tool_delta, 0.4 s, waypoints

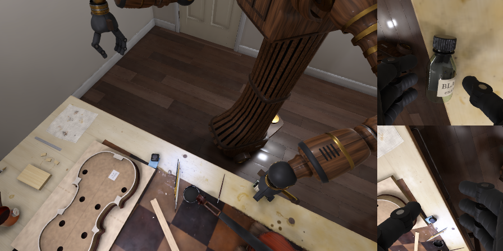R -310 541 678, -2 98 -21, 72 16 67, 45, tips 0 -32 144, 23 31 146, 0 31 146, -23 31 146. L 292 796 199, 11 99 8, -73 14 -67, 53, tips 0 36 145, 23 -35 147, 0 -35 147, -23 -35 147. Camera 847, 0 85 52, 100 0 0

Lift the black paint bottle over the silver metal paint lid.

R502501499500500500501t500500500i500500500m500500500r500500500 L499501524500499500501t500500500i500500500m500500500r500499500
